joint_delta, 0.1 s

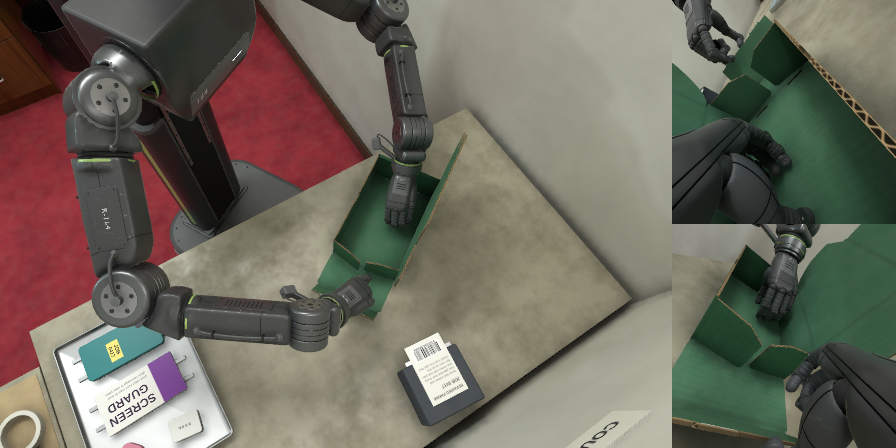R joints 44 49 -48 85 96 -61 -54, 540 -216 66, 5 12 -99, 34 93 13, 28, tips 10 9 91, 14 62 91, 5 37 62, -8 34 55, -18 33 50. L joints 58 30 -78 86 74 -46 -30, 529 26 16, 14 2 -99, -21 98 -1, 41, tips 14 -13 104, 18 -66 105, 3 -66 105, -11 -66 102, -23 -68 91. Torso joints 721. Base. Camera 597 -437 950, -17 36 -92, 88 48 3

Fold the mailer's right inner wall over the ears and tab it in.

R508492493498515456455496t503500500i501495500m500500500r500500500l500500500 L495495496489499504493505t498500499i502490500m500500500r500501500 T499 B500500500
